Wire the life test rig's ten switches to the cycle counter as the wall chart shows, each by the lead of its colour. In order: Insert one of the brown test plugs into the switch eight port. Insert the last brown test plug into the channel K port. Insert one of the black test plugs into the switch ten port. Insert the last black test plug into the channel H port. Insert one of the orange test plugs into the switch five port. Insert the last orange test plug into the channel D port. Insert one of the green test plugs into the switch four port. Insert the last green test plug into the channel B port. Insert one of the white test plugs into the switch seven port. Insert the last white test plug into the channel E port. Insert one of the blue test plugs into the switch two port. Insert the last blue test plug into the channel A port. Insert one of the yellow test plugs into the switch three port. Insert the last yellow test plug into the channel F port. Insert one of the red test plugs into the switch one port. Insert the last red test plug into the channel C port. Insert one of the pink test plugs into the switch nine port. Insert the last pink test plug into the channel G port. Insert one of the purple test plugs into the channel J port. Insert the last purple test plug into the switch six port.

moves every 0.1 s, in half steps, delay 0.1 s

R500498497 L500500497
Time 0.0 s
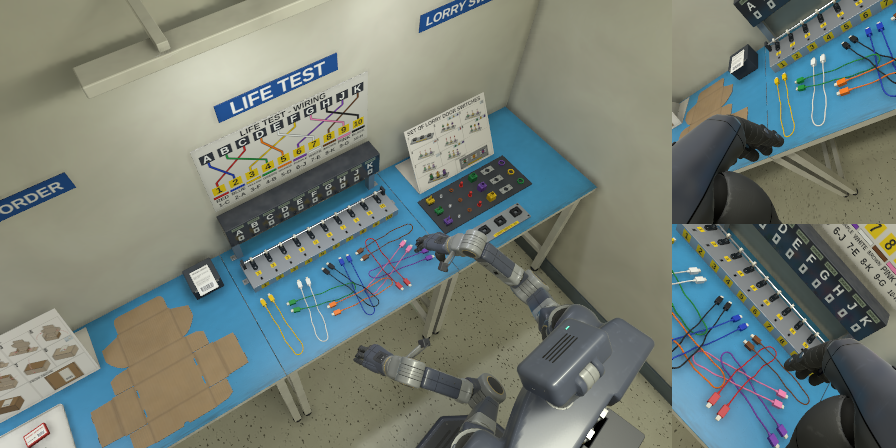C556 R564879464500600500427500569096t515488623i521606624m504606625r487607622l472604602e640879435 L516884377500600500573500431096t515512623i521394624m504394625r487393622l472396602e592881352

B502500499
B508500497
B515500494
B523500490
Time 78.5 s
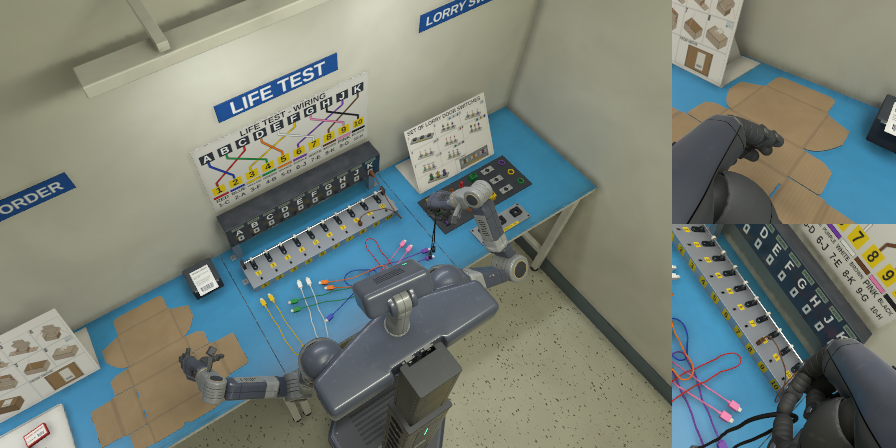C556 R570871500500600500417500556000t517536606i520549607m506545563r490543556l478542551e628879455 L371915398510577563599500485096t515512623i521394624m504394625r487393622l472396602e450926372

R487500496
R472502497501498501500
R455502498500494503500e502484510
R439504496500492503500e500476514
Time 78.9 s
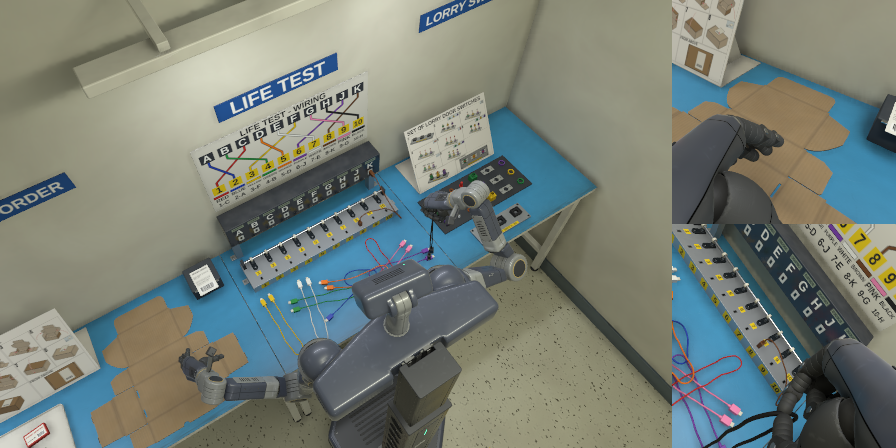C556 R567871499500600500417500556000t517536606i520549607m506545563r490543556l478542551e627879456 L371915398510577563599500485096t515512623i521394624m504394625r487393622l472396602e450926372

R421506495500490506500e482488533
R404506495501486507500e469498548
R400508497503484508500e462500553
R398508495502482510500e457502553
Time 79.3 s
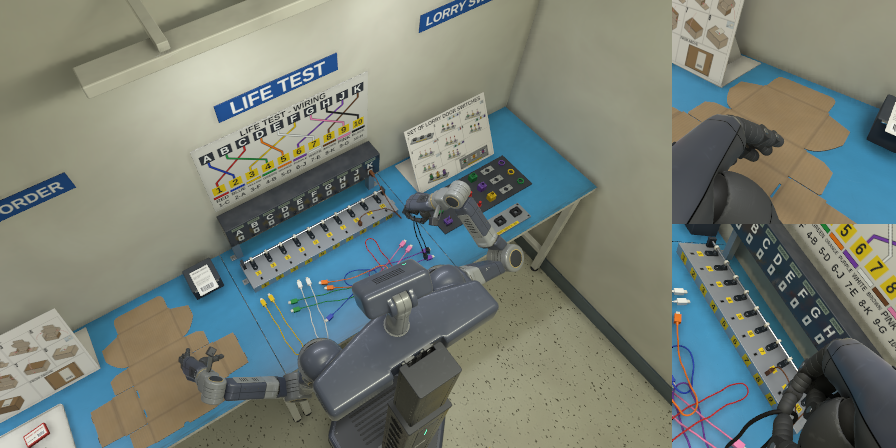C556 R549873499496600500413497548000t517536606i520549607m506545563r490543556l478542551e624876463 L371915397510577563599500485096t515512623i521394624m504394625r487393622l472396602e450926372

R400506494500480511500e448504553
R401506495500480511500
R401508495503480511500e435518549
R401508495503480511500
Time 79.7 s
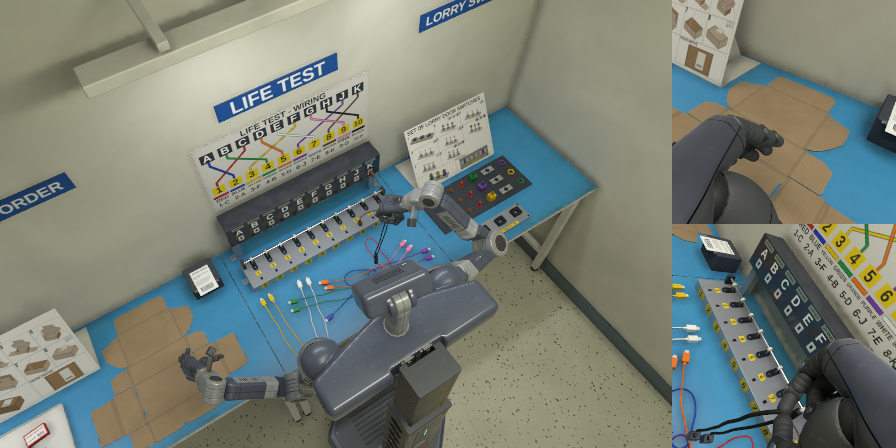C556 R526874499489599499407490535000t517536606i520549607m506545563r490543556l478542551e613876475 L371915398510577563599500485096t515512623i521394624m504394625r487393622l472396602e450926372

R401508495503480511500
R402508497502480510500
R402506497502482510500
R400506497502482510500e430500529
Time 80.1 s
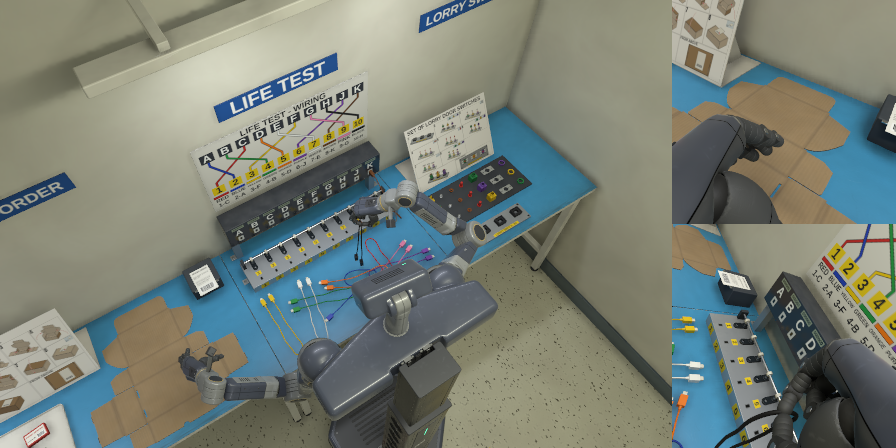C556 R503877498482598498403483519000t517536606i520549607m506545563r490543556l478542551e597879485 L371915398510577563599500485096t515512623i521394624m504394625r487393622l472396602e449926372

R402508497502484510500e432498523
R408508497502486510500e434498519
R424506498501490507500
R442504499501494504500
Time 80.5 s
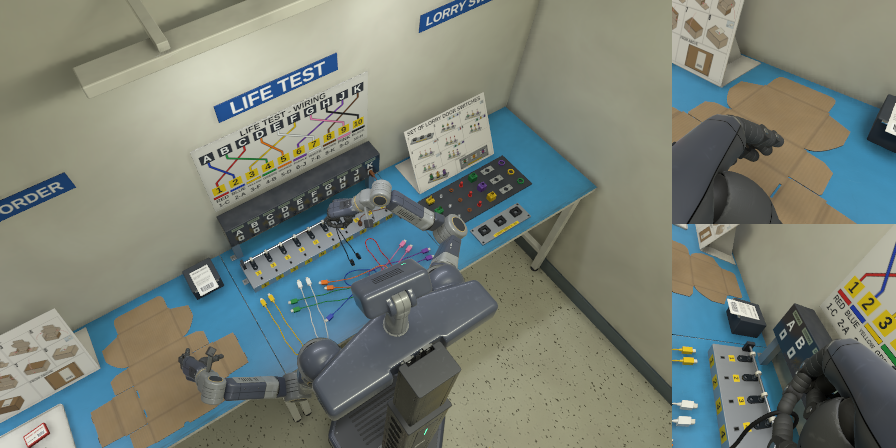C556 R480878498476597496403476507000t517536606i520549607m506545563r490543556l478542551e582878491 L371915398510577563599500485096t515512623i521394624m504394625r487393622l472396602e450926372

R459502499501496504500
R475502497
R489518497500498503500
R500540500500494503500
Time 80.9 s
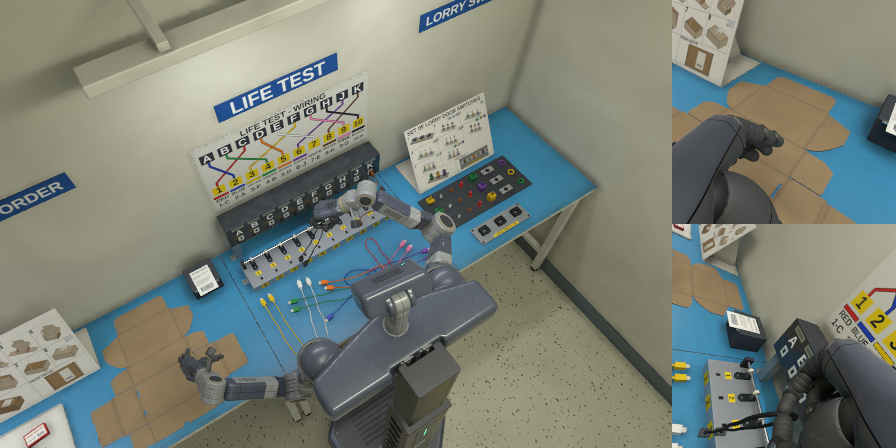C556 R470880498474597496403474503000t518536606i520549607m506545563r490543556l478542551e573878492 L371915397510577563599500485096t515512623i521394624m504394625r487393622l472396602e450926372

R513566504500490506500e520552477
R526582508501486507500e532564467
R553580518502482510500e543568459
R578572529500478511500e550564451
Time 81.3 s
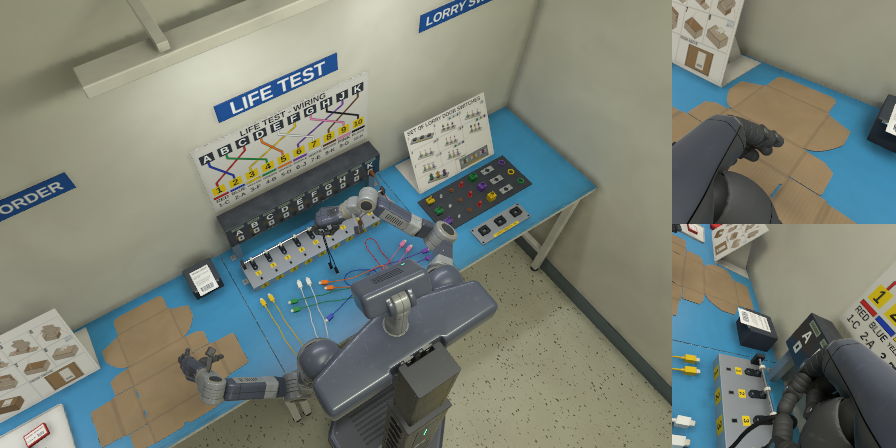C556 R471893499471596494404471496000t518536606i520549607m506545563r490543556l478542551e577888488 L371915397510577563599500485096t515512623i521394624m504394625r487393622l472396602e450926372

R592564534500476511500e546552453
R595560534503476511500e538538459
R594560536502476510500
R592562537500478508500
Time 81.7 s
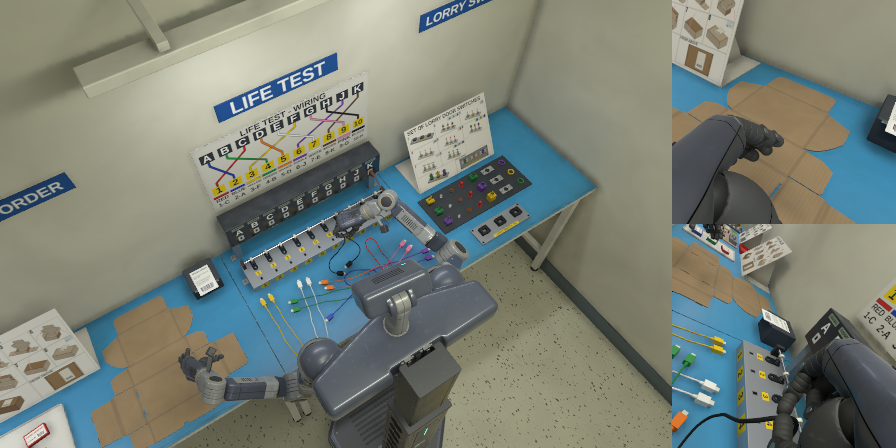C556 R490908506464593489410463479000t518536606i520549607m506545563r490543556l478542551e587901477 L371915397510577563599500485096t515512623i521394624m504394625r487393622l472396602e450926372

R591564536501484507500
R588566533501490504500
R587570532e520502488
R582574530e518498493
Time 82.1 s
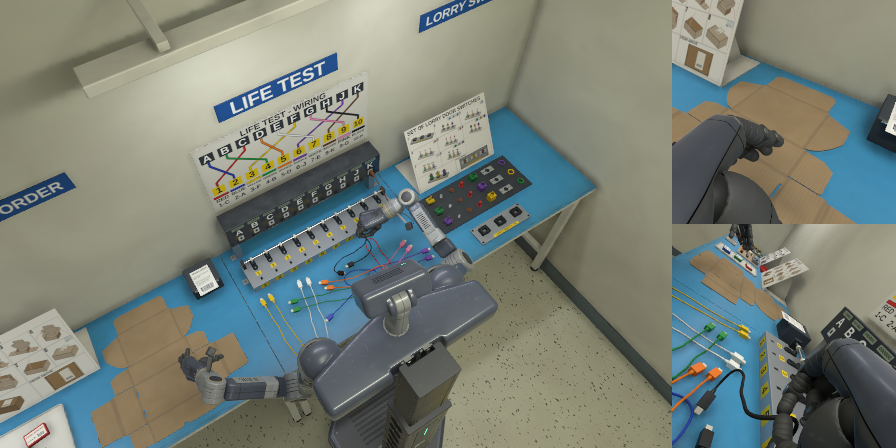C556 R510923514460590485415457468000t518536606i520549607m506545563r490543556l478542551e592905470 L371915398510577563599500485096t515512623i521394624m504394625r487393622l472396602e450926372

R575580529501498499500
R568584525
R554574519
R537560514
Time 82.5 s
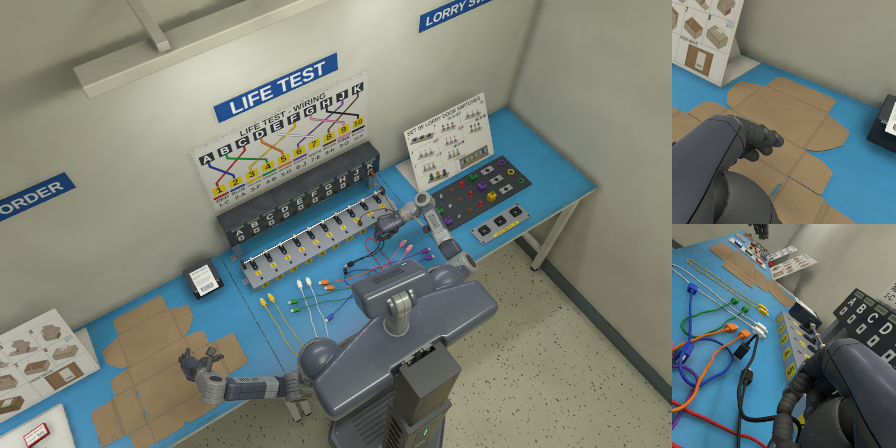C556 R527941520460590485416457467000t518536606i520549607m506545563r490543556l478542551e594906469 L371915398510577563599500485096t515512623i521394624m504394625r487393622l472396602e450926372

R521546507
R510534501
R503518500
hold
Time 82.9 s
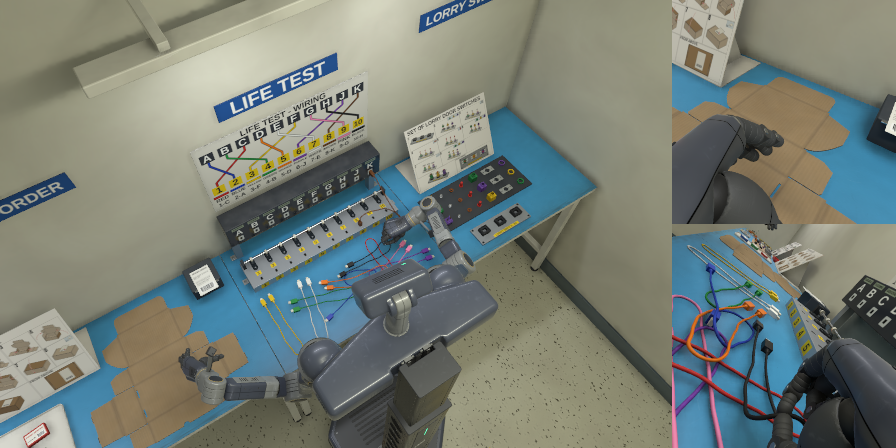C556 R533952522460590485416457467000t518536606i520549607m506545563r490543556l478542551e592906470 L371915398510577563599500485096t515512623i521394624m504394625r487393622l472396602e450926372

R501498499
R501498499
Ri502491494
Rt501506501i500497502
Rt501493513i497516516m500500502r500499501
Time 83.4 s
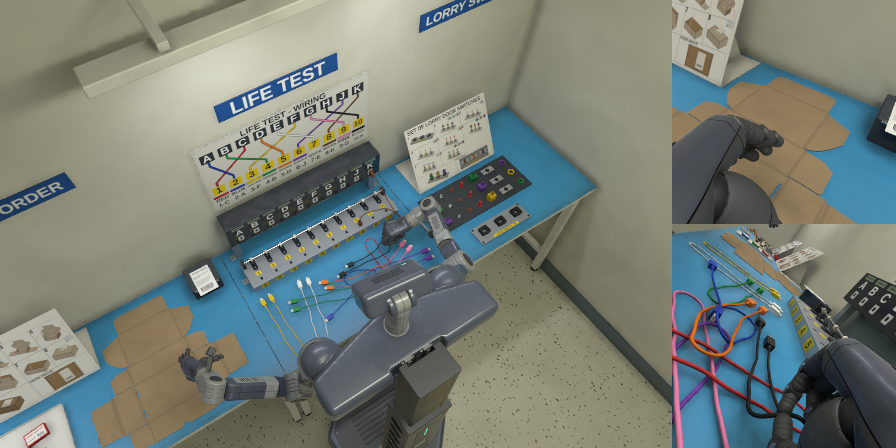C556 R533953522460591485416458467000t518536606i520549607m506545563r490543556l478542551e592906470 L371915398510577563599500485096t515512623i521394624m504394625r487393622l472396602e450926372

Rt500470519i494541519m500499507r500499502l501499502
Rt501457514i495550512m500499509r500499505l501499503
Rt498464506i499540500m500500506r500498506l501497506
Rt499479499m500500505r500499504l501498506
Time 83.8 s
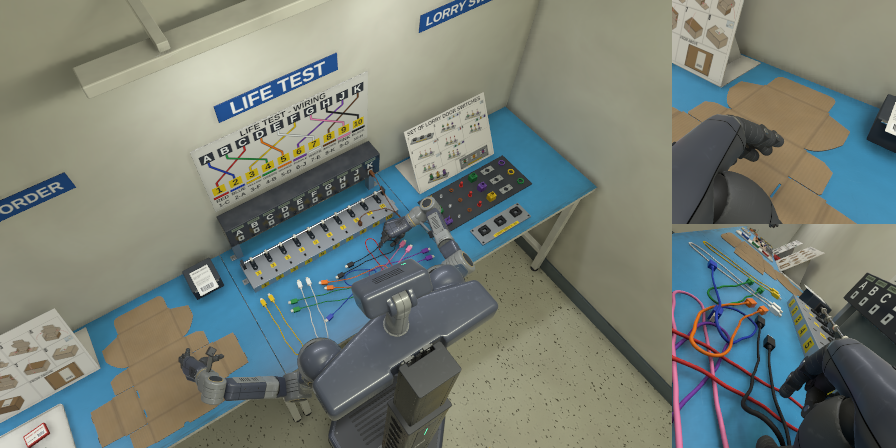C556 R533953522460591485416458467038t518512625i514586627m506544569r490542558l479541553e592906470 L371915398510577563599500485096t515512623i521394624m504394625r487393622l472396602e450926372

Rt498480497l500499505
Rt497479495r500500502
Rt496477494
Rt496476491r500500502
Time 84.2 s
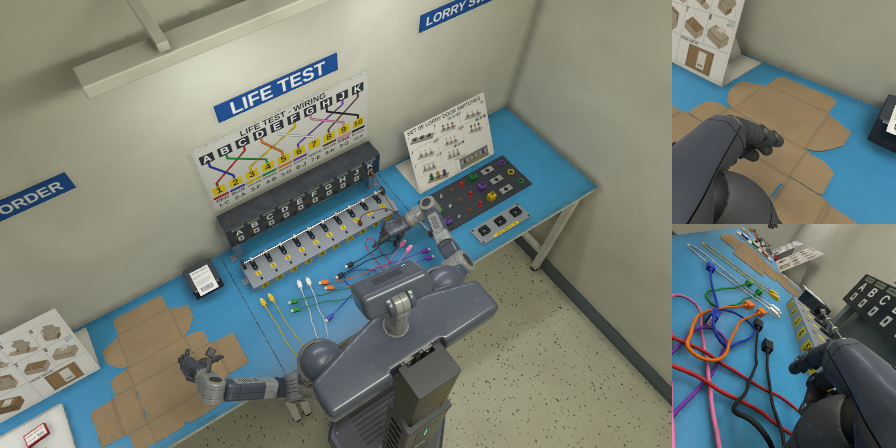C556 R532951522460591485416458467059t518500626i515605623m506544574r490541563l479539559e592906470 L371915397510577563599500485096t515512623i521394624m504394625r487393622l472396602e450926372

Rt496476491r500500502
Rt497478490
Rt498485492
Rt499489494
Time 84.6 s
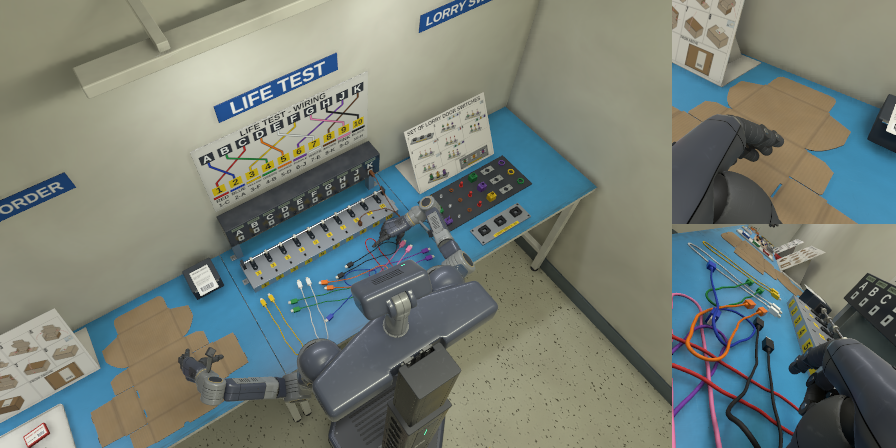C556 R532952522461591485415459467078t514481620i515605623m506544574r490541565l479539559e592906470 L371915397510577563599500485096t515512623i521394624m504394625r487393622l472396602e450926372

hold
Rt500495498
Rt501497499
Rt501499500
Rt502503502
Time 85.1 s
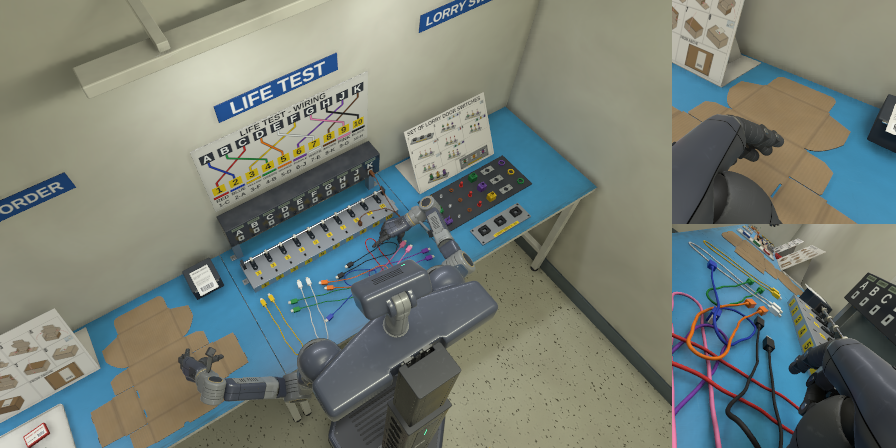C556 R532952522461591486415459467082t513477618i515605623m506544574r490541565l479539559e592905470 L371915397510577563599500485096t515512623i521394624m504394625r487393622l472396602e450926372

Rt502504502
Rt502505502
R503510497497500503500t502507503
R501508496
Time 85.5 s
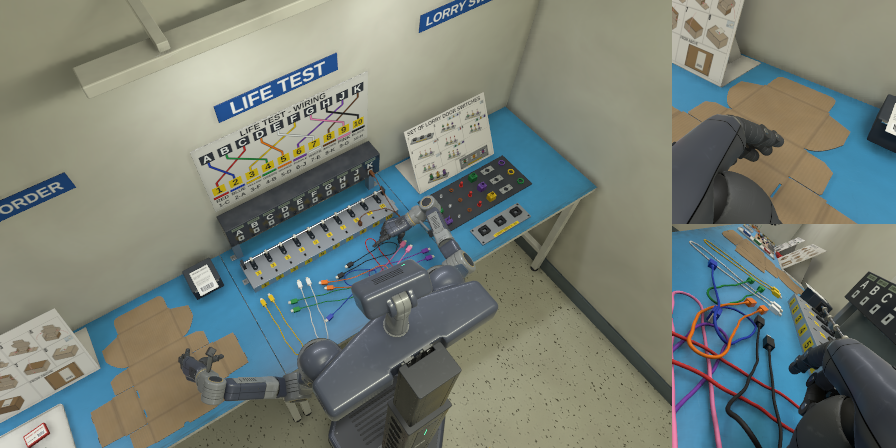C556 R533952523462591486415459467080t514479619i515605623m506544574r490541565l479539559e592905470 L371915397510577563599500485096t515512623i521394624m504394625r487393622l472396602e450926372

Rt502508503
Rt503509503
hold
Rt503510503
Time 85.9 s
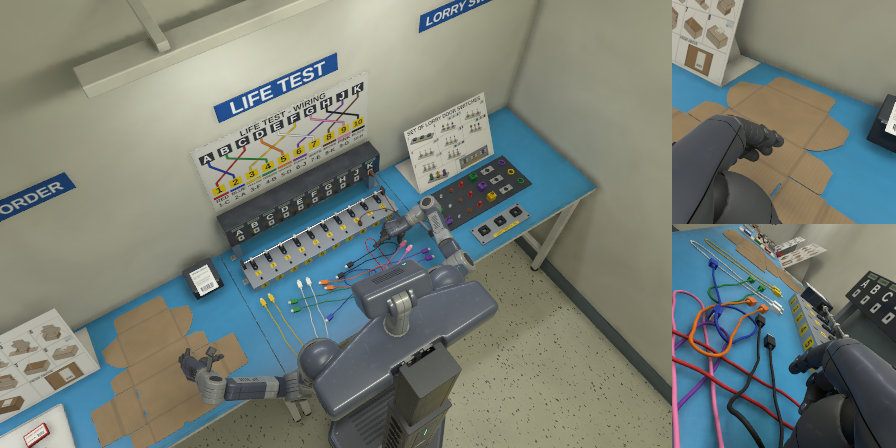C556 R533952523462591486415459467076t514483620i515605623m506544574r490541565l479539559e592905470 L371915398510577563599500485096t515512623i521394624m504394625r487393622l472396602e450926372

Rt503506502
Rt502503501
Rt502498500
Rt502499500
Rt501496499
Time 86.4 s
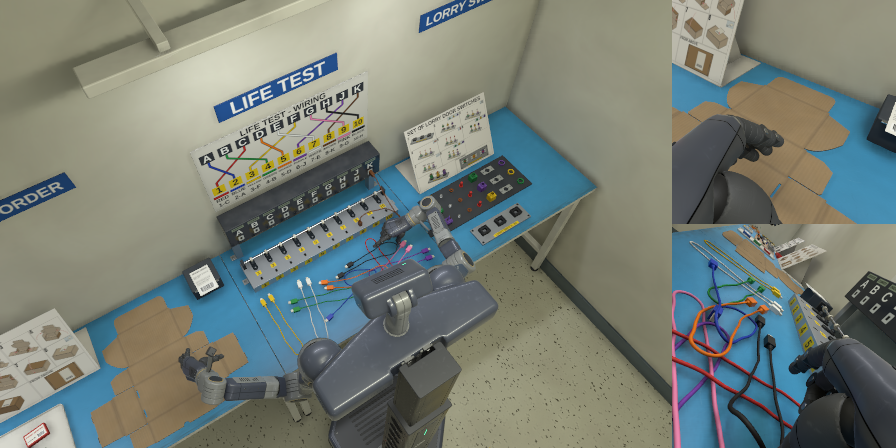C556 R533952523462591485415459467073t515486621i515605623m506544574r490541565l479539559e592905470 L371915398510577563599500485096t515512623i521394624m504394625r487393622l472396602e450926372

Rt501495499
Rt502498500
Rt502498499
Rt502500500
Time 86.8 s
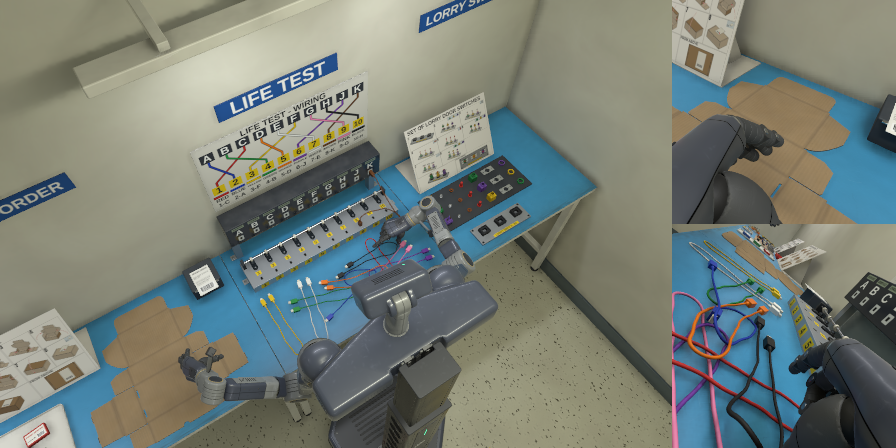C556 R533952522462591485415459467076t515484620i515605623m506544574r490541565l479539559e592905470 L371915397510577563599500485096t515512623i521394624m504394625r487393622l472396602e450926372

Rt502499500
Rt501498500
hold
Rt502500500
hold
Rt502500500
Rt501498499
Rt501497499
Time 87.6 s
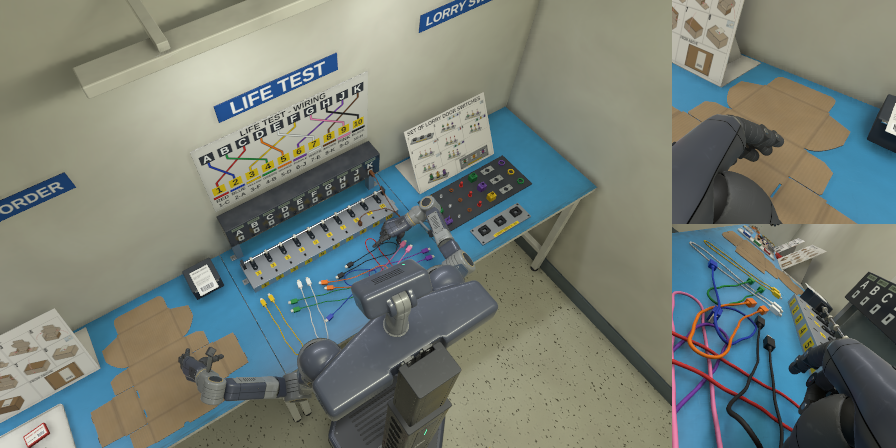C556 R533952522462591485415459467076t515483620i515605623m506544574r490541565l479539559e592905470 L371915397510577563599500485096t515512623i521394624m504394625r487393622l472396602e450926372

hold
Rt501499500
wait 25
R503494497t501512503i500488502
R501476499t500519504i500482502e510494498
R500452497t500518503i500483501e517492500
R496434493t500511502i500488500e517492497
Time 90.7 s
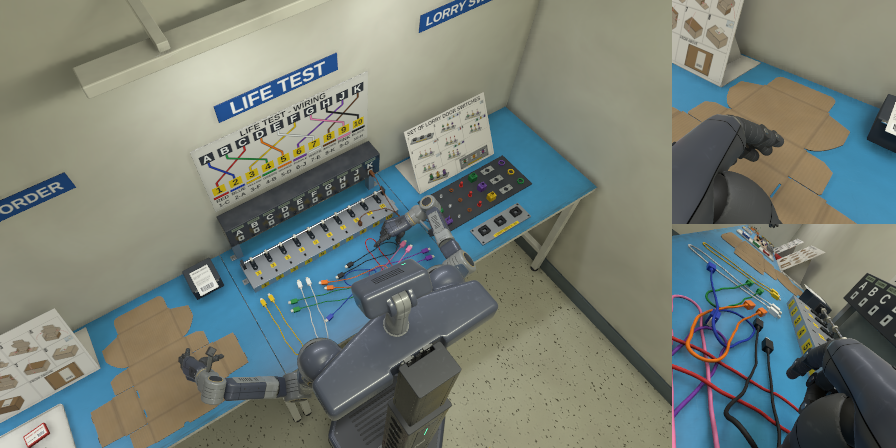C556 R533950522461591485415458467062t515492623i515595625m506544574r490541565l479539559e593905470 L371915398510577563599500485096t515512623i521394624m504394625r487393622l472396602e450926372

R473428479499506501500t500507501i500488500e513504487
R452434467497514503500t500507499i500487500e510520473
R449460464496530504500t500500498i500488500e507542445
R454486467493548507500t500506499i500488500e502560418
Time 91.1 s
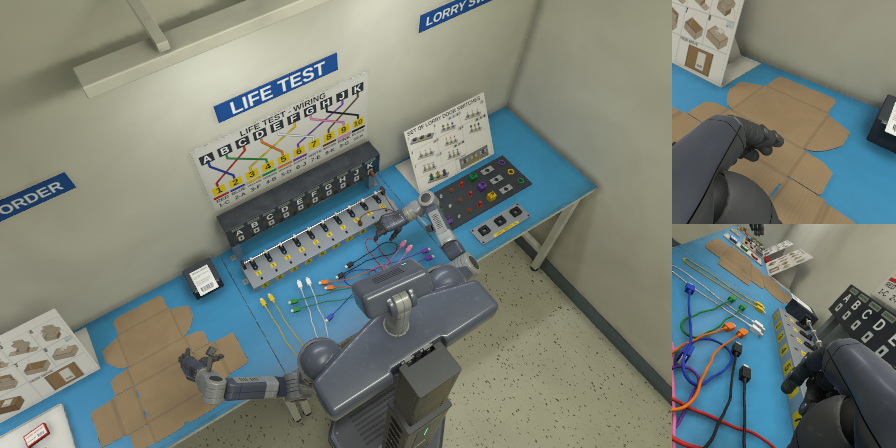C556 R525934518459590487413457475037t515508625i515576625m506544574r490541565l479539559e597909463 L371915398510577563599500485096t515512623i521394624m504394625r487393622l472396602e450926372

R463496469492556506500t500509500i500495500e493562404
R467498473490558504500t500510500i500495500e481556405
R467500476486558500500t500511500i500497500
R466502478480554495500t500511500
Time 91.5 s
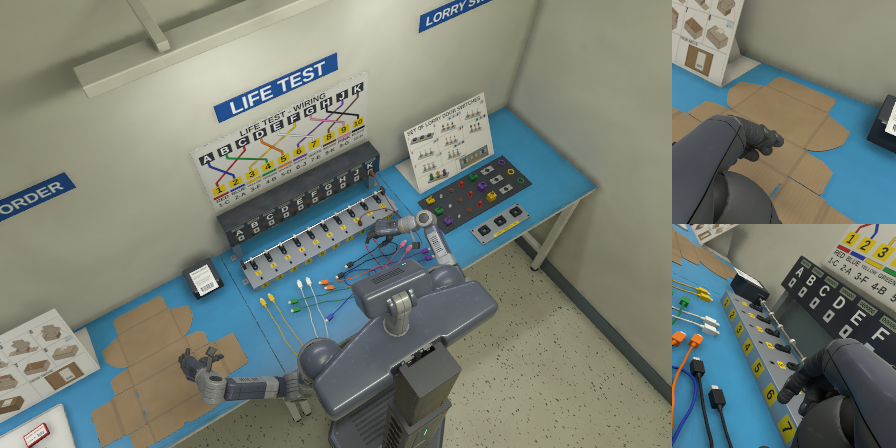C556 R518933513454589498412454511026t515515625i515569625m507544574r490541565l479539559e595919447 L371915397510577563599500485096t515512623i521394624m504394625r487393622l472396602e450926372

R466502481473550493500t500501500
R469504481466546495500t500506498i501492498m500500499l500500499
R470508482460542498500t500503500i500499500m500500501l501500500
R472512483456538499500t500509499i500494499m500500499
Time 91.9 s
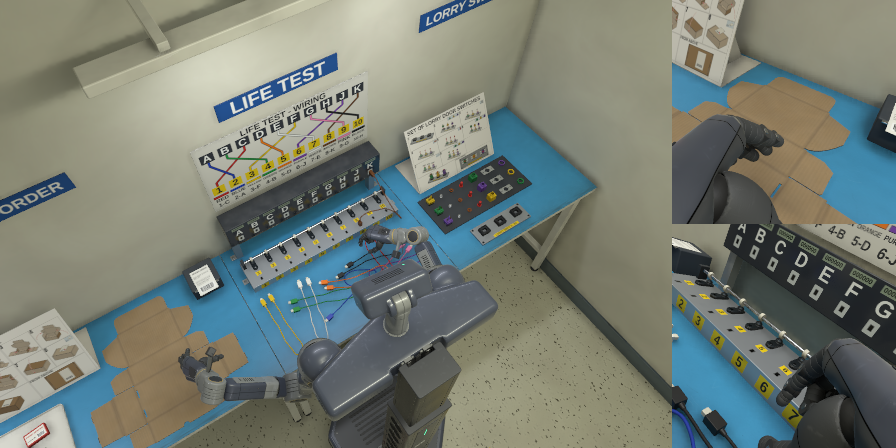C556 R510934508457590498423464552018t515522625i515565625m507544574r490541565l478539559e587926435 L371915397510577563599500485096t515512623i521394624m504394625r487393622l472396602e450926372

R473520485452534503500t501512497i501491497m500500497r500500497l500501498
R477528486451532508500t500501500i500502500m499500500r500499501l500500501
R486540492453528510500t499498501i499507501l500500501
R494548497461524512500t499495502m500500502r500500502
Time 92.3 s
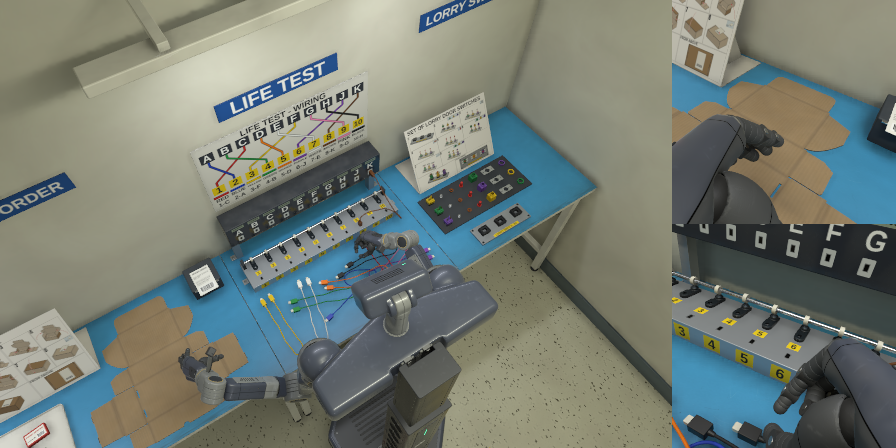C556 R503938505452585478441487580003t516533622i516557623m506544572r490541564l479540558e583927434 L371915398510577563599500485096t515512623i521394624m504394625r487393622l472396602e450926372

R500546497477516509500m500500501
R501534499
R501518499e504500499
Re507498504
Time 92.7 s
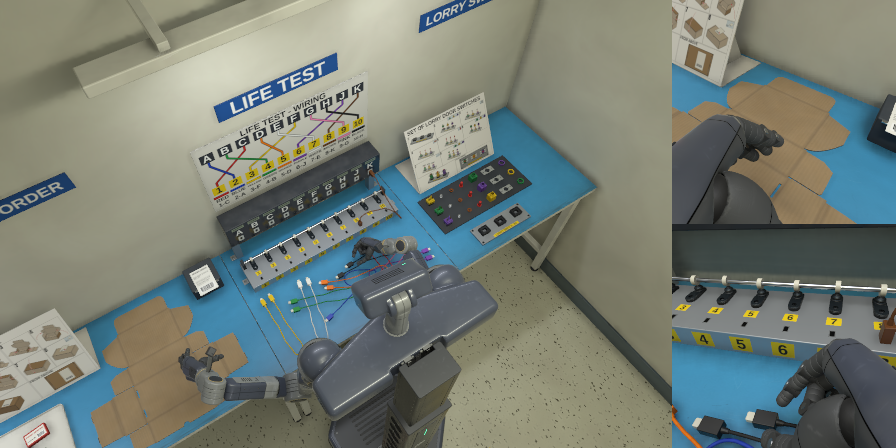C556 R502948504443576469452500588012t515528624i515566625m506544574r490540566l479539560e579929430 L371915397510577563599500485096t515512623i521394624m504394625r487393622l472396602e450926372

hold
hold
R487504499500494500500
R473512499500490500500
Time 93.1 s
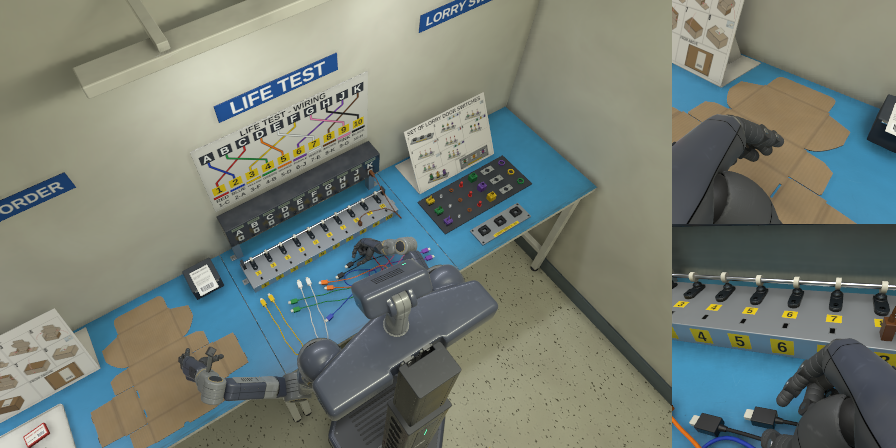C556 R502948504443576469452500588012t515527624i515566625m506544574r490540566l479539560e580929430 L371915398510577563599500485096t515512623i521394624m504394625r487393622l472396602e450926372

R472520500500492500500
R480524500500494500500
R492522500
R499520499
